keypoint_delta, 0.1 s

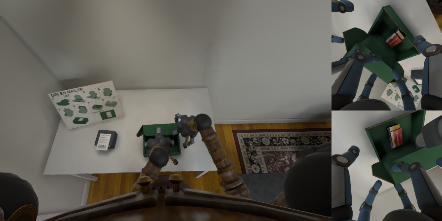R 93 924 381, -26 92 28, -45 -37 81, 134, tips 0 -108 179, 37 -2 179, 2 46 178, -35 0 179. L -36 909 295, -3 85 52, 5 52 -85, 150, tips 0 108 179, 34 0 179, 0 -62 183, -35 0 179. Base. Camera 1140, 0 88 48, 100 0 0

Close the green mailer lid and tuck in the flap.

R501501500503501497499499504t500500501i496503500m498509501r500500500 L462483527510493479540526482t500500500i500500500m500508497r500500500 B500500500
